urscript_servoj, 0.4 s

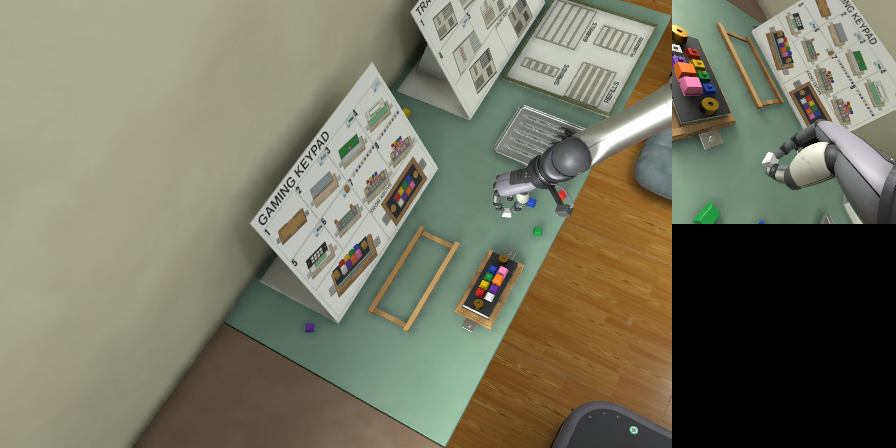R joints 136 52 20 113 75 21 -135, 507 -200 56, 0 0 -100, 94 35 0, 3, tips 13 28 104, 14 49 106, 6 38 53, -8 35 48. Torso joints 745. Base. Camera 273 583 1312, 35 -40 -85, -84 -53 -10
servoj([2.3762, 0.9015, 0.3522, 1.9692, 1.3124, 0.3642, -2.3638])
rq_move(245)
set_thumb([0.013, 0.028, 0.104])
set_index([0.014, 0.049, 0.106])
set_middle([0.006, 0.038, 0.053])
set_ring([-0.008, 0.035, 0.048])
set_torso([0.745])
set_base([0.000, 0.000, 0.0000])

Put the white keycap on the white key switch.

servoj([2.2653, 0.7591, 0.6303, 2.1588, 0.9910, 0.7391, -1.6557])
rq_move(255)
set_thumb([0.014, 0.037, 0.102])
set_index([0.015, 0.040, 0.103])
set_ring([-0.008, 0.036, 0.047])
set_base([0.000, 0.000, -0.0004])
